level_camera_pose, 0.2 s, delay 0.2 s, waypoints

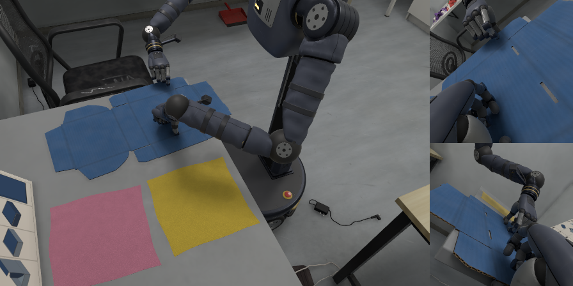R -138 836 965, 16 85 -50, 26 -53 -81, 22, tips 17 21 106, 17 73 107, 6 43 74, -10 40 66, -22 39 60. L -105 834 754, -1 100 1, 47 1 -88, 21, tips 17 -21 106, 17 -72 107, 6 -44 74, -10 -40 66, -22 -39 60. Base. Camera 1633, 4 77 64, 100 -6 0
R465709491516585450526447419022t500500500i500500500m500500500r500500500l500500500 L474709439499600501547501412021t500500500i500500500m500500500r500500500l500500500 B500500500

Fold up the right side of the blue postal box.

R465706491516585450526447419021t499501500m501500500r500501500l501501500 L474710438500600501548501412023t500501501i499497502l501500499
